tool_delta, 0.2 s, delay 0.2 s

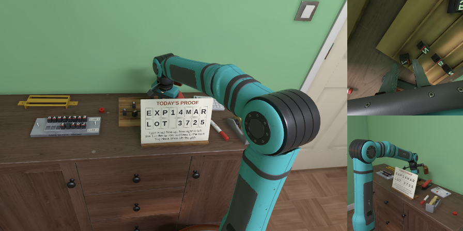R 25 690 874, 5 99 11, -88 0 47, 31. Camera 745, 6 64 76, 100 -9 0

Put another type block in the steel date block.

R503500521
